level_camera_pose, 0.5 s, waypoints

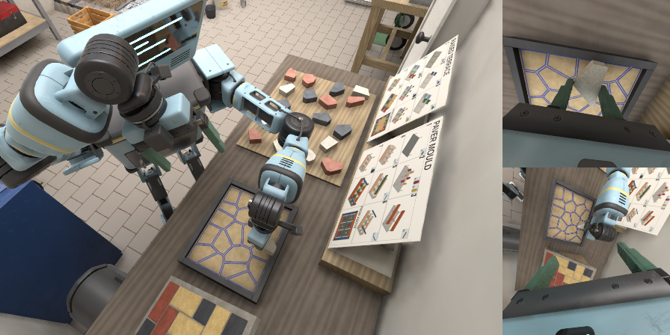R -120 432 320, 36 93 -1, 93 -36 11, 110. L 27 818 293, -1 100 0, -51 0 -86, 47. Base. Camera 927, -1 83 56, 100 1 0
R470608330536593499593464511110 L507705323499600500449500414047 B500500500

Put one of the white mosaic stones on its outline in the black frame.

R470608330537593499593464511110 L491707301499600499455499411037
